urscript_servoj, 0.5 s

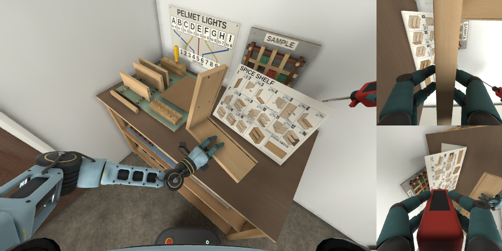R joints 146 108 -95 133 -87 100 66, 364 -402 467, 64 0 -76, -59 64 -49, 29, tips 19 -22 129, 19 24 130, -19 26 130, -19 -24 130. L joints 51 25 -106 99 -66 -43 -65, 443 -114 146, 65 -76 -4, -6 -11 99, 10, tips 19 15 130, 19 -12 130, -19 -11 129, -19 15 131. Torso joints 772. Base. Head 0 52. Camera 129 -2 665, 61 0 -79, 0 -100 0
servoj([2.5457, 1.8780, -1.6588, 2.3235, -1.5126, 1.7522, 1.1530]) # right
rq_move(188) # right
set_thumb([0.019, -0.022, 0.129]) # right
set_index([0.019, 0.024, 0.130]) # right
set_middle([-0.019, 0.026, 0.130]) # right
set_ring([-0.019, -0.024, 0.130]) # right
servoj([0.8914, 0.4359, -1.8561, 1.7198, -1.1590, -0.7419, -1.1317]) # left
rq_move(231) # left
set_thumb([0.019, 0.015, 0.130]) # left
set_index([0.019, -0.012, 0.130]) # left
set_middle([-0.019, -0.011, 0.129]) # left
set_ring([-0.019, 0.015, 0.131]) # left
set_torso([0.772])
set_base([0.000, 0.000, 0.0000])
set_head([0.0005, 0.9061])

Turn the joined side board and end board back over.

servoj([2.5469, 1.8791, -1.6568, 2.3252, -1.5110, 1.7541, 1.1538]) # right
rq_move(222) # right
set_thumb([0.018, 0.016, 0.107]) # right
set_index([0.019, -0.029, 0.088]) # right
set_middle([-0.019, -0.028, 0.088]) # right
set_ring([-0.019, 0.029, 0.087]) # right
servoj([0.7674, 0.4415, -1.7629, 1.7336, -1.2487, -0.6745, -0.5338]) # left
rq_move(255) # left
set_thumb([0.020, -0.019, 0.109]) # left
set_index([0.018, 0.035, 0.079]) # left
set_middle([-0.020, 0.035, 0.077]) # left
set_ring([-0.020, -0.035, 0.083]) # left
set_base([0.000, 0.000, 0.0004])
set_head([-0.0022, 0.9069])
